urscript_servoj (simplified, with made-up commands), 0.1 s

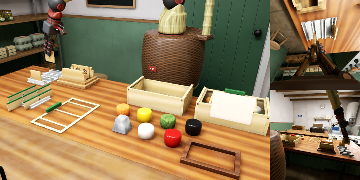R joints 27 19 54 60 -34 36 76, 619 -401 154, 8 -41 -91, 98 21 -1, 7. Torso joints 352. Base. Camera 1177 797 472, -66 -63 -41, -69 72 0
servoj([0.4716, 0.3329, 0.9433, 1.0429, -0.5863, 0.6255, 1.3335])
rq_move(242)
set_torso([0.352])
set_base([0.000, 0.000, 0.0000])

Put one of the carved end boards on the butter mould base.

servoj([0.4405, 0.3392, 0.9252, 1.0169, -0.5840, 0.7448, 1.4654])
rq_move(255)
